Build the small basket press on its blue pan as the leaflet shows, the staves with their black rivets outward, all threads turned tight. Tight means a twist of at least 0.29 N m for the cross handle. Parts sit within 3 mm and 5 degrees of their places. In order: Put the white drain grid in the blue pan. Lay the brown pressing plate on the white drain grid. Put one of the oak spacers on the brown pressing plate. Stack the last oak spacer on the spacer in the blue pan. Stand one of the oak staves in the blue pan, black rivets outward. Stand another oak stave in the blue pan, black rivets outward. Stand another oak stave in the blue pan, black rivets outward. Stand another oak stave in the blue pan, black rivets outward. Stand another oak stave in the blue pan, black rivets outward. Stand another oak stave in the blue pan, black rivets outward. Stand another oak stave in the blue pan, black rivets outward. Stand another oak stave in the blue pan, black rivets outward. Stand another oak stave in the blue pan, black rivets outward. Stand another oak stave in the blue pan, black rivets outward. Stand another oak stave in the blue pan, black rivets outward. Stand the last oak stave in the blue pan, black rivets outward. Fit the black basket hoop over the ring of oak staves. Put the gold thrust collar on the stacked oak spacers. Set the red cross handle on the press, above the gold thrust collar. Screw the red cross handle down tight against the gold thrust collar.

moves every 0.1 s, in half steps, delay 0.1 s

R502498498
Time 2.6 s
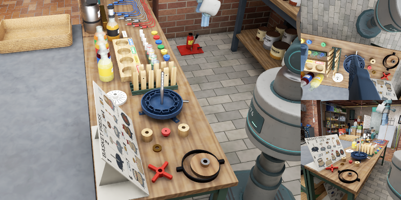C541 R555660560501600500508500400090e626558509

E510502
E535508
E563515
E581519
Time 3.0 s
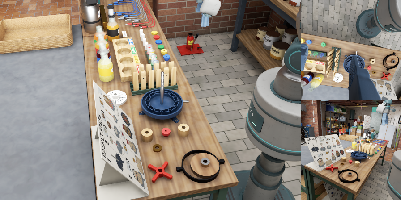C541 R555660560501600500508500400090e626558509

E576517
E552512
hold
hold
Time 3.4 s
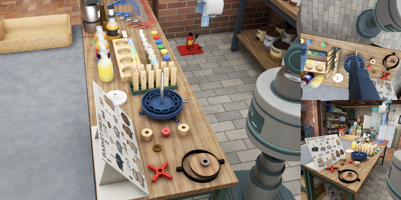C541 R555660560501600500508500400090e626558509

hold
hold
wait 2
R496490498499510506460
R484484497499520510500
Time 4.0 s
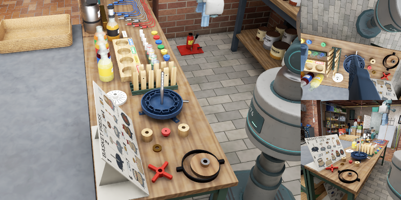C541 R555660560501600500508500400090e626558509

R462498495501524514500
R440520495502522516500
R418546496500518516500
R408560495501514516500
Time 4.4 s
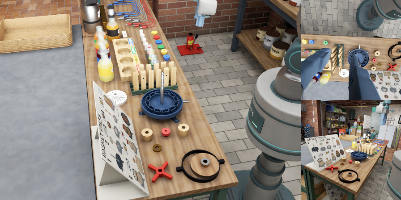C541 R548661559492600501493500400050e624559509

R403570495501510514500
R405572493502506514500
R404572492502504514500
R404572493502504512500
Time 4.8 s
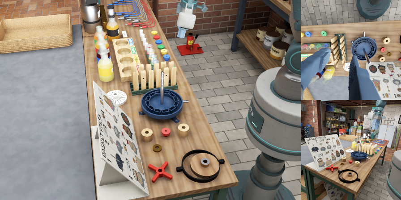C541 R528675559483599502485500401050e609564516

R402570495504504512500
R402568495504504512500
R400564494502506510500
R398562495501508508500
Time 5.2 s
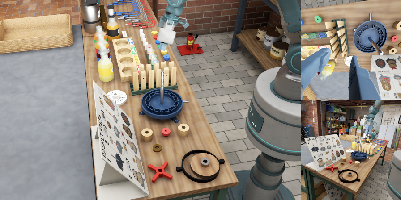C541 R507690558477597504482500402050e592573521

R395560495501510508500
R397558495501512506500
R398558494501518504500
R401564492501522504500
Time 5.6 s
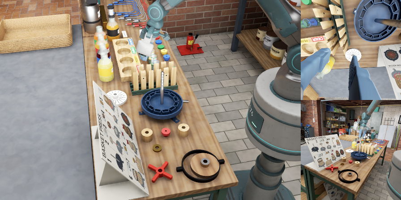C541 R488702558474596506476500403050e575586524

R407572490501524504500
R414580489501526504500
R422588488501528502500
R428594486501528502500
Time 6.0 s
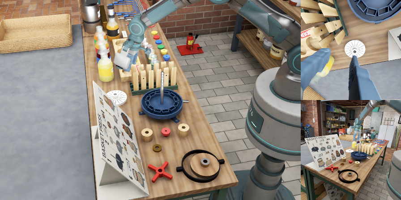C541 R465718557475596511458500409050e558606524

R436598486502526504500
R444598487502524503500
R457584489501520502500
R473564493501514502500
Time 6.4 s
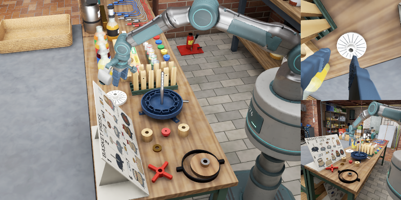C541 R451739554478596516441500419050e547631522

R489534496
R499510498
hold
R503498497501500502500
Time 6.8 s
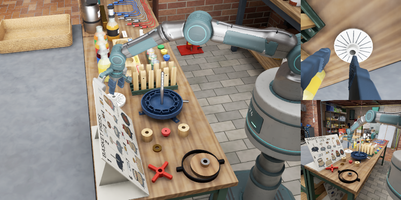C541 R447748553479596518436500423050e544642521

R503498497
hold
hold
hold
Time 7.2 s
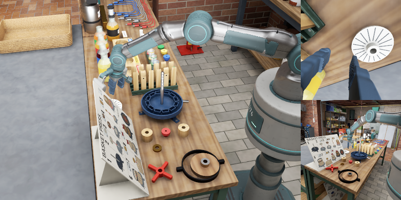C541 R447748553478596518436500423050e544642521

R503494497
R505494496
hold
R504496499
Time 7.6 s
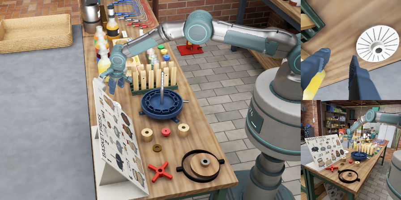C541 R447747553478596518436500423050e544642521

hold
hold
R503478497503484503500
R503458497504466505500
R509444498504450509500
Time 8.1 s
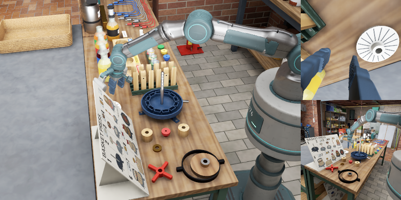C541 R447747553477596518440500420050e544640521

R518448495505442511500
R526458489504438512500
R532472482504436511500
R531488474502434508500
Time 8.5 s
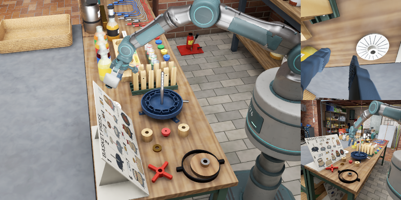C541 R450737552464593509475500403050e549624524

R528498464501434506500
R514506452498432504500
R498512445497432506500
R483518442496432507500
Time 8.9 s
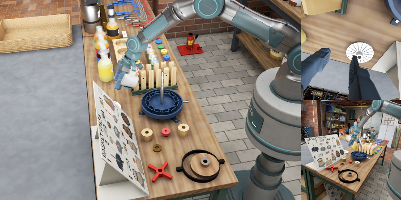C541 R455736545459591491522500403050e552619527

R475524446494434511500
R473528452492434512500
R475530459489436512500
R484528470489446509500
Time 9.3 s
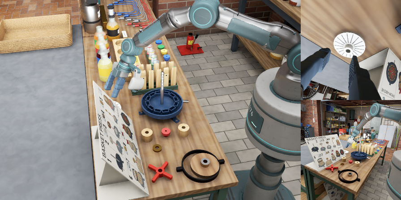C541 R450741535463588469565500424050e548631529

R495522483493460507500
R502510493495478504500
hold
R503498498
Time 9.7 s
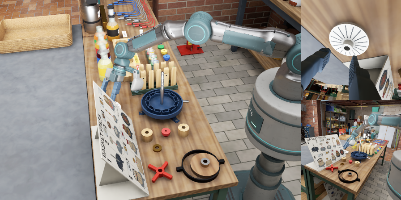C541 R447746531471584454585500447050e546649532

hold
hold
hold
R504516495
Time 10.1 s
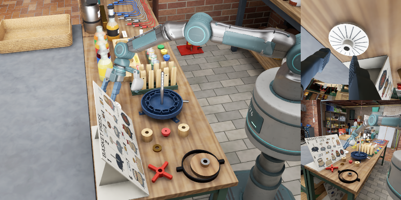C541 R447746531471584453585500447050e546649532

R504536495503500501500
R502544496
R500532500500500500467
R503516501
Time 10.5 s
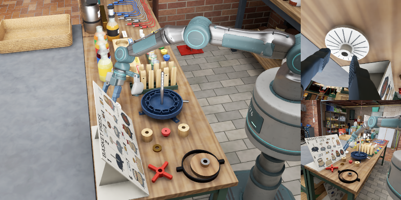C541 R447753531471584454585500447050e545654531

R503504501
hold
hold
hold
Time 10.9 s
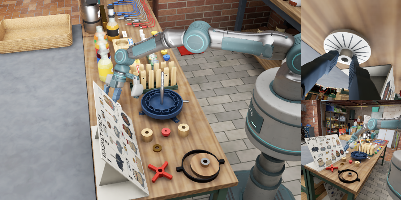C541 R447755531472584454585499447031e545658532

R503492498
R508468497501500502500
R514438496
R531410497
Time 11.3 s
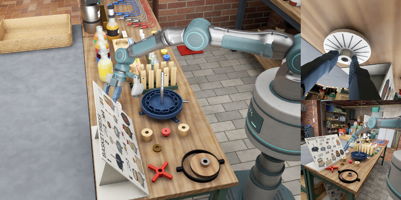C541 R447752531471584454585500447031e545655532

R550398497
R562392497
R568396496
R571400497
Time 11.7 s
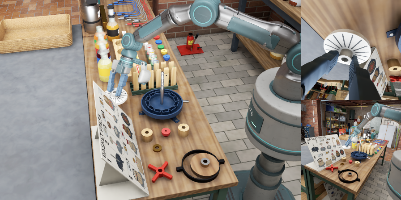C541 R457732531470584454584501446031e550628532

R572400498
R574400499
R576402498
R578406497
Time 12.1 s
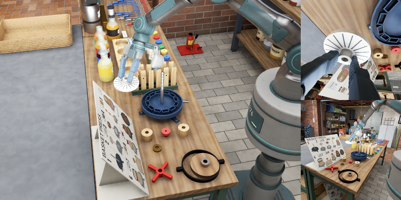C541 R472712530470584454584501446031e561604530

R582410499
R593426499
R604446497
R612470495
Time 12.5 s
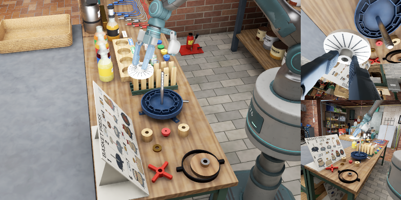C541 R490695530470584454584501446031e576586527

R609486494
R588502495
R561512496
R528510497
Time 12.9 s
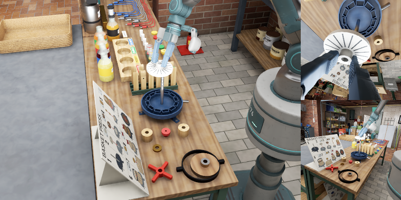C541 R510694529470584454585501447031e589575525

hold
R503498498
hold
R503498498
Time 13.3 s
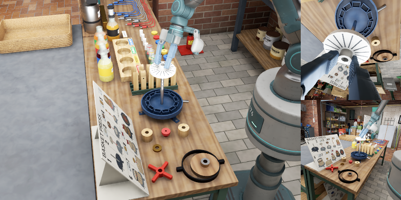C541 R512695529471584454585500447031e590575526

R503508498
R502520496
R502526496
R502528499
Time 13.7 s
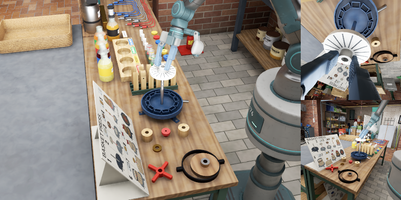C541 R512698529471584454585500447031e589576526

R503542498
R503558498
R503570498
R503578498
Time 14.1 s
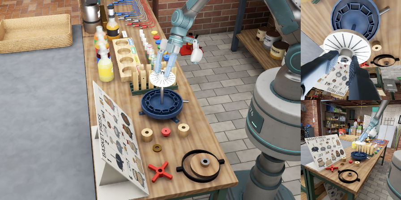C541 R512707529471584454585500447031e584580529

R503582498
R503582498
R503582498
R503580498502500499500
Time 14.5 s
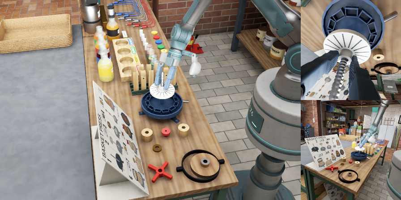C541 R512726529471584453585500447031e575590534

R503574498
R504566500
R504548500
R503528498
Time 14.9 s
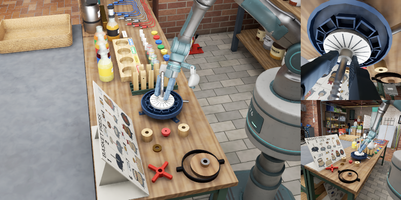C541 R512742529472584454585499447031e568601538

R503510498
hold
hold
R502498499
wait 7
R502498499500500500513
hold
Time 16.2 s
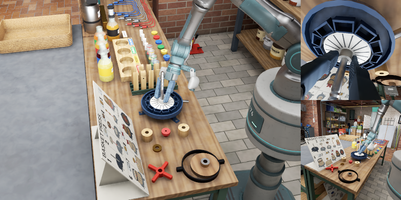C541 R512744529472584454585499447031e566604539

hold
hold
R503490498
R509470504
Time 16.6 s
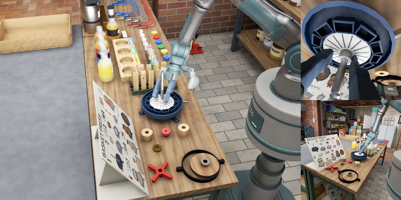C541 R512744529472584453585499447044e566604539

R517448508
R525430518
R528430518500496500510
R531448500502488499500
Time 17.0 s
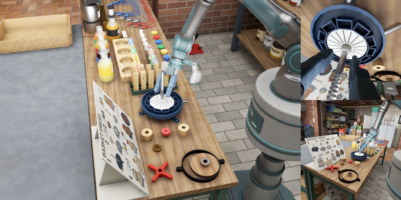C541 R514735531472584454585499447044e571597538

R525472480503484498500
R513488483
R502492504500500500500
R495492521498508501500
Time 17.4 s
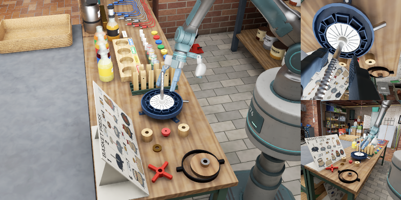C541 R519728530476585453589500454054e576591536

R492488529496512502500
R503476523498510501500
R523468512
R551466488498498501500
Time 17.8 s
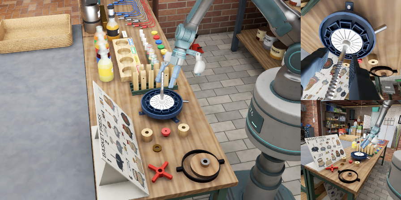C541 R518726535472584453585499448054e578590538

R575474466498490501500
R588486441498478501500
R587496419498468501500
R575504400497458499500
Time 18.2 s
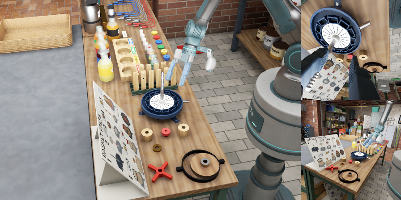C541 R532721529475583451589500454054e585583536

R561506389499450498500
R549512382502444499500
R540518382506442499500
R533524381508440499500
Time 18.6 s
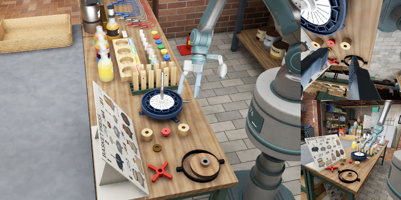C541 R544722508492583445599500486054e582581526

R527528383510440500500
R524532386512442503500
R522536388515444505500
R521542389516446509500
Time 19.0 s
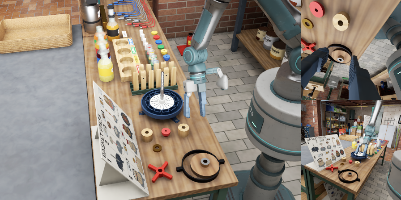C541 R550728484514587453596499529054e574583508

R520544391515448511500
R519548394514450512500
R516550402514454512500
R512546422511464512500
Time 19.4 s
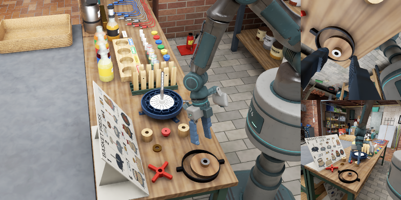C541 R553737464523592470580499559054e569588484

R506536448507476510500
R504520478503488506500
hold
hold
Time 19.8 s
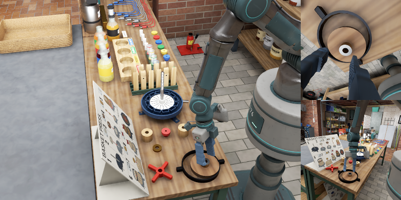C541 R555747449522596483564499577054e568594470

hold
hold
hold
R500498503
